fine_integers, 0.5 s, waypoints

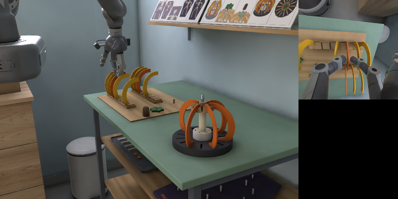R 433 581 129, 1 12 -99, -22 97 12, 10, tips 0 -18 176, 30 125 157, 0 16 178, -30 124 157. Base. Camera 232 -800 414, 23 93 -29, 97 -25 -3
43331,58055,12921,-3514,30948,1900,1015,0,-1787,17602,3034,12454,15692,0,1558,17797,-3034,12418,15709,0,0,0

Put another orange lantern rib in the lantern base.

43326,58077,12888,-3378,30959,1891,56,0,-1158,17517,3034,12461,15685,0,855,17730,-3034,12377,15746,2,5,1
